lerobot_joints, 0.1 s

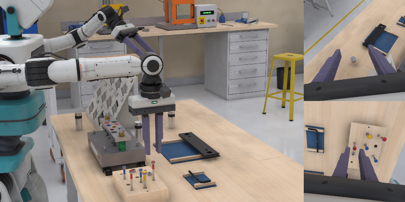R joints 104 49 -105 60 -80 91 -97, 562 -423 141, 0 0 -100, -95 -31 0, 23. L joints 93 61 -65 114 81 -69 -153, 555 192 322, 67 -37 -64, -48 -88 0, 72. Torso joints 376. Base. Camera 557 -1681 636, 0 96 -27, 100 -1 -3
{"right_j1.pos": 104.2, "right_j2.pos": 48.5, "right_j3.pos": -104.7, "right_j4.pos": 60.4, "right_j5.pos": -79.8, "right_j6.pos": 91.2, "right_j7.pos": -97.0, "right_grip.pos": 18, "left_j1.pos": 93.3, "left_j2.pos": 60.8, "left_j3.pos": -65.0, "left_j4.pos": 114.2, "left_j5.pos": 81.1, "left_j6.pos": -69.4, "left_j7.pos": -152.7, "left_grip.pos": 56, "t1.pos": 376.4, "forward.pos": 0.0, "left.pos": 0.0, "turn_left.pos": 0.0}

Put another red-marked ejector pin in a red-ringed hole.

{"right_j1.pos": 104.0, "right_j2.pos": 48.8, "right_j3.pos": -104.8, "right_j4.pos": 61.1, "right_j5.pos": -80.1, "right_j6.pos": 90.6, "right_j7.pos": -96.6, "right_grip.pos": 18, "left_j1.pos": 93.3, "left_j2.pos": 60.8, "left_j3.pos": -65.0, "left_j4.pos": 114.2, "left_j5.pos": 81.1, "left_j6.pos": -69.4, "left_j7.pos": -152.7, "left_grip.pos": 56, "t1.pos": 376.5, "forward.pos": 0.0, "left.pos": 0.1, "turn_left.pos": 0.0}
